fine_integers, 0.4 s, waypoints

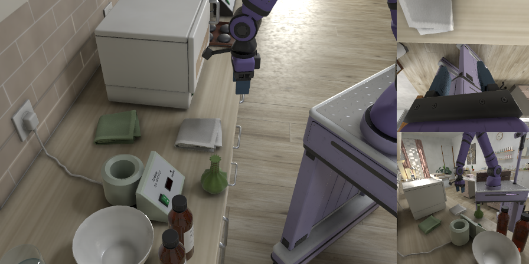R 480 -438 149, -1 1 -100, -54 -84 0, 55. Camera 1108 229 772, -43 -61 -67, -81 58 0
47977,-43781,14899,-30060,8908,197,5546

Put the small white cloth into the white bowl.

59362,-42614,9608,-29116,11752,93,5146
